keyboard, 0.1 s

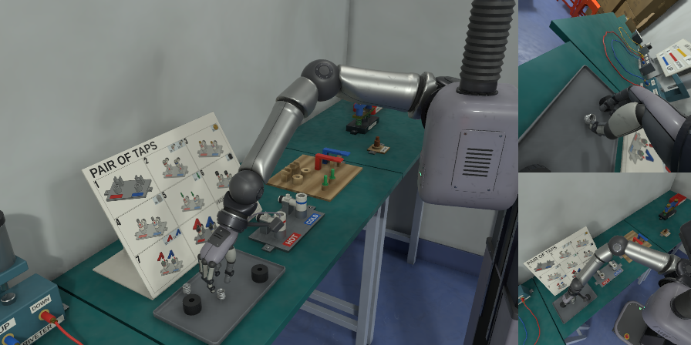R -94 596 726, 0 100 0, -68 0 -73, 14, tips 13 21 105, 13 59 106, 6 37 63, -8 34 56. Base. Camera 639, -1 43 90, 100 3 0

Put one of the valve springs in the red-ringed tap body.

> f4 s1
